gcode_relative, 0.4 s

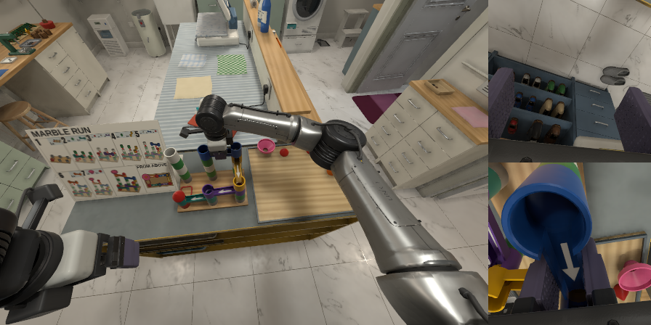R 573 -46 189, 0 0 -100, 98 -20 0, 23. L 300 205 339, 0 0 -100, 0 -100 0, 94. Base. Head -18 57. Camera 226 -21 654, 51 -17 -84, -31 -95 0

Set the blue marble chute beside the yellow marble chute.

T1 G91 G1 X0.3 Y0.3 Z1.8 A0.0 B0.0 C0.0 S42.2
